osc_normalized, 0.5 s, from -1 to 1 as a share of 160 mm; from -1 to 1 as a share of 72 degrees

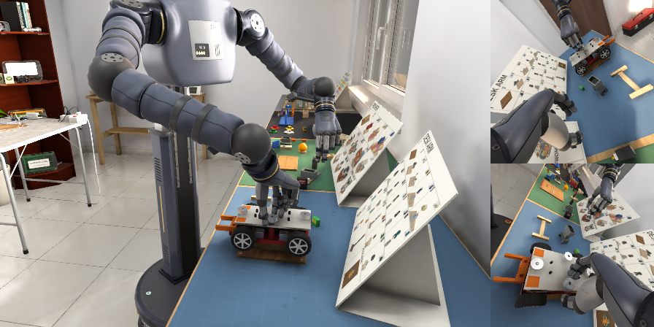R 558 -178 858, 0 0 -100, -17 99 0, 38, tips 15 21 125, 24 73 126, 6 73 125, -10 40 66, -21 39 60. L 449 169 895, 0 0 -100, -67 74 0, 37, tips 14 -20 125, 23 -73 125, 7 -73 125, -10 -40 66, -21 -39 59. Base. Camera 996 -687 1216, -68 66 -33, 70 72 0

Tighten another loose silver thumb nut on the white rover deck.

[0.007, 0.007, -0.008, 0.000, 0.000, 0.623, 0.22, 0.000, 0.000, 0.000, 0.000, 0.000, 0.000, 0.000, 0.000, 0.000, 0.000, 0.000, 0.000, 0.000, 0.000, 0.000, 0.000, 0.000, 0.000, 0.000, 0.000, 0.000, 0.22, 0.000, 0.000, 0.000, 0.000, 0.000, 0.000, 0.000, 0.000, 0.000, 0.000, 0.000, 0.000, 0.000, 0.000, 0.000, 0.000, 0.000, 0.000]
